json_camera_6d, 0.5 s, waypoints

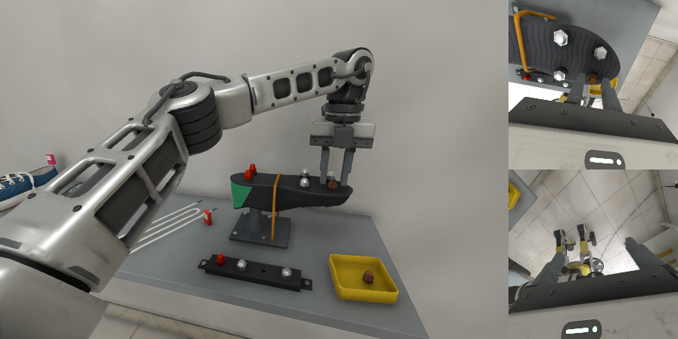R 371 26 -34, 0 93 36, 81 21 -55, 110. L 167 18 452, 0 93 36, 97 8 -21, 30. Base. Head 36 21. Camera 355, 0 -93 -36
{"right": {"position": [0.371, 0.026, -0.034], "rotation": [0.593, -0.289, 0.752, 0.805, 0.212, -0.554], "gripper": 0.110}, "left": {"position": [0.167, 0.018, 0.452], "rotation": [0.223, -0.350, 0.910, 0.975, 0.079, -0.209], "gripper": 0.030}, "base": [0.000, 0.000, 0.000], "head": [0.632, 0.366]}

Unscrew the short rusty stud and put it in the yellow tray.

{"right": {"position": [0.371, 0.026, -0.034], "rotation": [0.593, -0.289, 0.752, 0.805, 0.211, -0.554], "gripper": 0.110}, "left": {"position": [0.166, 0.023, 0.454], "rotation": [0.227, -0.349, 0.909, 0.974, 0.080, -0.212], "gripper": 0.000}, "base": [0.000, 0.000, 0.000], "head": [0.632, 0.366]}
